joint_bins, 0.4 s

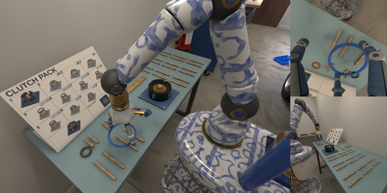R joints -10 22 33 114 -19 52 -33, 379 228 91, -1 -9 -100, 6 99 -9, 134, tips 0 -88 143, 60 31 150, -62 30 150. Torso joints 521. Base. Camera 117 472 604, 42 -59 -69, -82 -58 0

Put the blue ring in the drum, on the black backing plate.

175 100 123 154 144 118 67 213 128 128 128 128 128 128 128 128 128 128 128 128 128
